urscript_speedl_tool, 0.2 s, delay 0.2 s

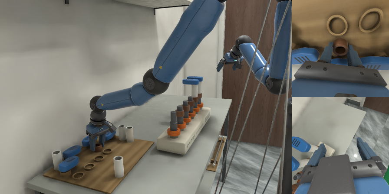R 476 229 1398, -14 71 69, 98 0 19, 94. L -256 510 1008, -15 98 14, -68 0 -73, 42. Base. Camera 542, -1 27 96, 100 5 0

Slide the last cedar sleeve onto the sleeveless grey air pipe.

speedl(in_tool([0.000, 0.000, 0.000, 0.00, 0.00, 0.00]), a=5) # right
rq_move(0) # right
speedl(in_tool([-0.004, -0.003, -0.043, 0.00, 0.00, 0.00]), a=5) # left
rq_move(166) # left
set_base([0.000, 0.000, 0.00])
